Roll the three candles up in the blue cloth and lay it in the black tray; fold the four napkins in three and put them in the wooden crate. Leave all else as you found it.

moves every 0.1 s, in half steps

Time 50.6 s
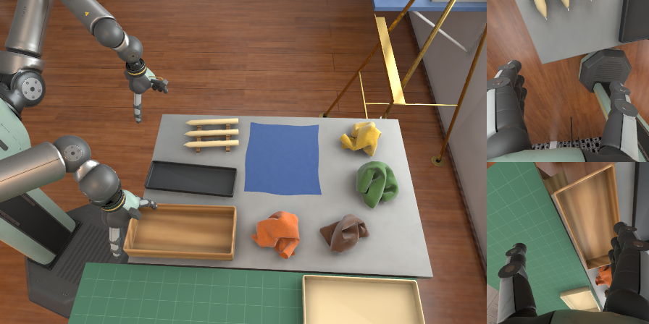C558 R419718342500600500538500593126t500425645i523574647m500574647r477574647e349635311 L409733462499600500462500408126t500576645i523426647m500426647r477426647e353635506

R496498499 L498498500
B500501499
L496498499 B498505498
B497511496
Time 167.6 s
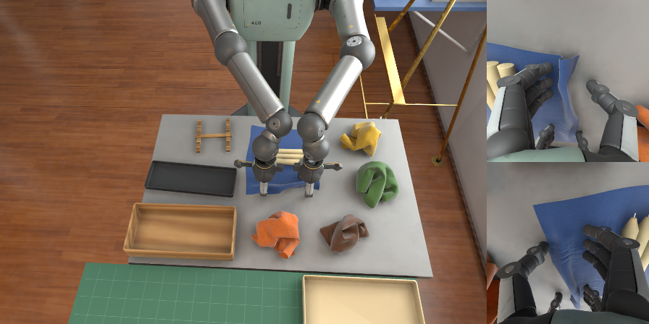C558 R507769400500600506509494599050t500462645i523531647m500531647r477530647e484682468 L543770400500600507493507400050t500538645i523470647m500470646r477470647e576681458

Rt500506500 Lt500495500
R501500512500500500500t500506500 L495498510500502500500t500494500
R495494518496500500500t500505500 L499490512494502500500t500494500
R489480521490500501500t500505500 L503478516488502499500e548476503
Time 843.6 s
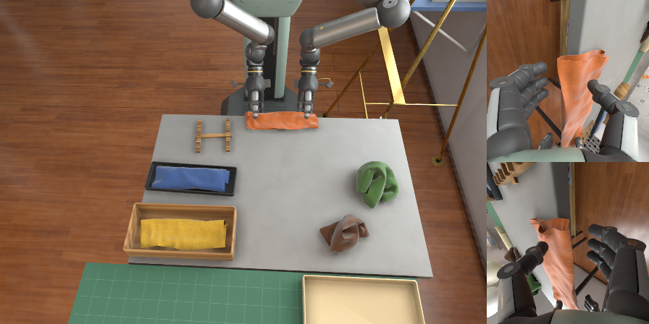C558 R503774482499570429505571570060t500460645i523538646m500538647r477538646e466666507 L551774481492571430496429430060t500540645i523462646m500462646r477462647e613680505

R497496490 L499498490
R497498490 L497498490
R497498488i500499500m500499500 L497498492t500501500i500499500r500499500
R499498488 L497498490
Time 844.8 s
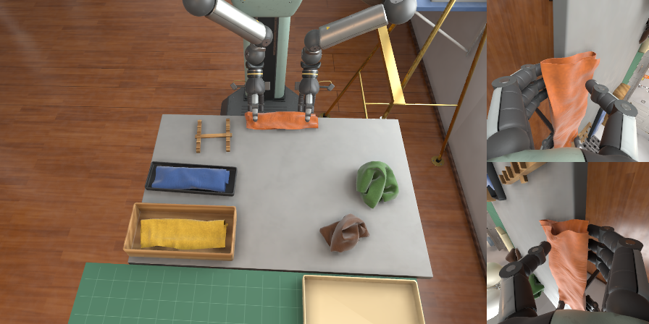C558 R503772477499571430505570571050t500466645i523534647m500533647r477534646e460664507 L551772476492571430496430429052t500536645i523466646m500466646r477465647e618679508

R498490506502500500500i500495500m500495500r500495500e500490504 L499490508502500500500i500505500m500505500r500505500
R499492508t500505500i500495500m500495500r500495500 L499490508t500496500i500505500m500505500r500505500
R499492508502500500500t500505500i500495500m500495500r500495500 L497490508502500500500t500496500i500505500m500505500r500505500
R498492506504500500500t500505500i500495500m500495500r500495500 L497490510504500500500t500496500i500505500m500505500r500505500
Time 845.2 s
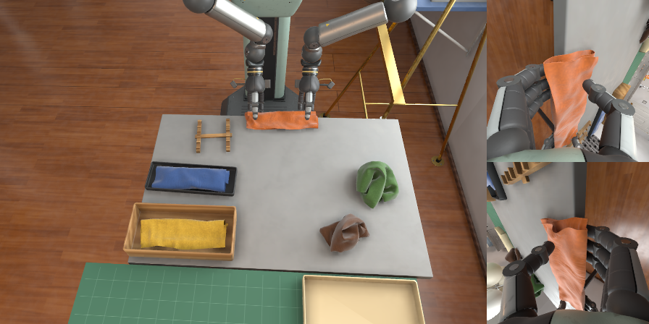C558 R503770478499572431504569572039t500471645i523528647m500528647r477528646e460662507 L551771478491572432496431428042t500531645i523472646m500472646r477471647e618677508

R500492506t500505500i500495500m500495500r500495500 L499490510t500495500i500505500m500505500r500505500
R500494506502500500500t500505500i500495500m500495500r500496500 L499492508502500498500i500505500m500505500r500505500e492486499
R500494506502500500500t500505500i500495500m500495500r500496500 L501492508502500498500t500496500i500504500m500505500r500505500
Rt500505500i500495500m500495500r500496500 L498494506502500500500t500496500i500504500m500505500r500505500
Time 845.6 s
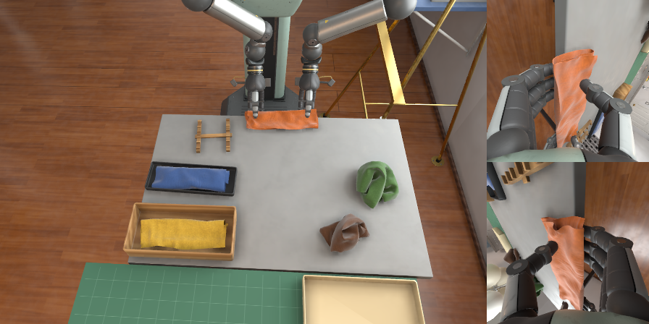C558 R503769479499574433505567574028t500476645i523522647m500522647r477523646e459661508 L551769479492574433495433426032t500527645i523477646m500477646r477477647e616674508

R498496504t500501500i500499500m500499500r500499500 L496496506t500496500i500504500r500504500
Rt500505498i500497499m500497499r500497499 L498496504t500496500
Rt500501500i500499500m500499500r500499500 Lt500496500
Rt500501500m500499500 Lm500502500r500502500
Rt500505499i500497500m500497500r500498500 Lt500500501m500501500r500501500
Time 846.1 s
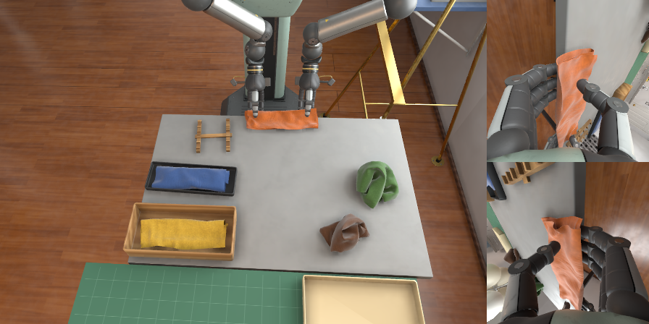C558 R503769479499574433505567574021t500480644i523519646m500519646r477521646e459660508 L551769479492574433495433426023t500522645i523480646m500481646r477481647e617674508

Rt500500501i500499500m500499500r500500501 Lt500497500i500502500m500502500r500502500
R500500504t500502500i500496500m500496500r500497500 L498498504t500496500i500504500m500505500r500505500
R500500506t500503501i500496500m500496500r500496500 L498500506t500495500i500504500
R499500508i500495500m500495500r500495500 Lt500495500i500504500m500505500r500505500
Rt500504500i500495500m500495500r500495500 L498500506t500496500i500504500m500505500r500505500
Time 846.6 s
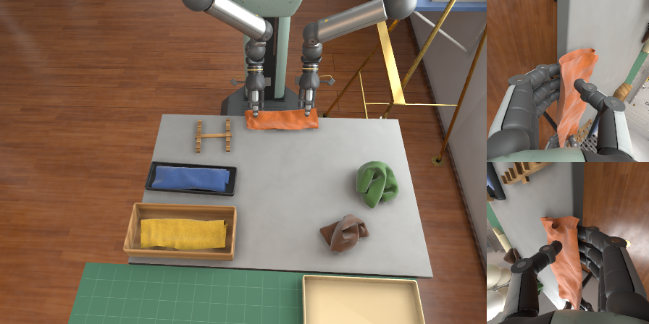C558 R503769480499574433505567574014t500483645i523515646m500515646r477517646e459661508 L551769480492574433495433426015t500518645i523484646m500485646r477485647e617674508

R498500506t500505500i500495500m500495500r500495500 L498500506t500495500i500504500m500505500r500505500
R500500506t500505500i500495500m500495500r500495500 L498500506t500495500i500504500m500505500r500505500
R500500506t500504500i500495500m500495500r500495500 L498500506t500495500i500504500m500505500r500505500
R500500506t500504500i500495500m500495500r500495500 L498500506t500495500i500504500m500505500r500505500
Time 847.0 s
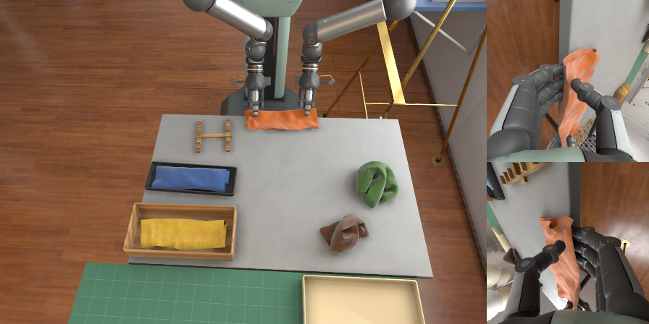C558 R503769480499574433504567574004t500488645i523509647m500509647r477511647e460661508 L551770481492574433495433426004t500513645i523489646m500491647r477491647e616675507

Rt500505500i500495500m500495500r500495500 Lt500495500i500504500m500505500r500505500
Ri500495500m500495500r500495500 Lt500495500i500505500m500505500r500506500
Rt500505500i500499500m500494500r500495500 Lt500495500m500506500r500506500
Rt500506499i500500499m500493499r500495500 Lt500494499i500505500m500507499
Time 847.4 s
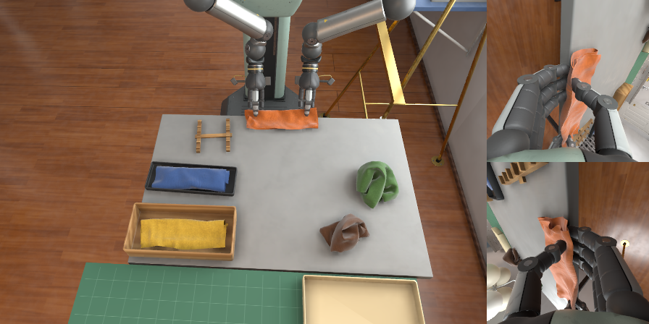C558 R503770481499574433505567574000t500489646i523507647m500507648r477506647e460661508 L551770481492574433495433426000t500511646i523494647m500493648r477497647e616675507

R498498500500500500500t500502499m500496498r500495500 Lt500498499i500505500m500503498
Rt500506497i500496499m500493497r500498499 Li500505500
Rt500509496i500494498m500492496r500498498 Lt500492497i500501499m500508497r500503499
Ri500494499m500492497 Lt500486494i500503498m500511496r500506497
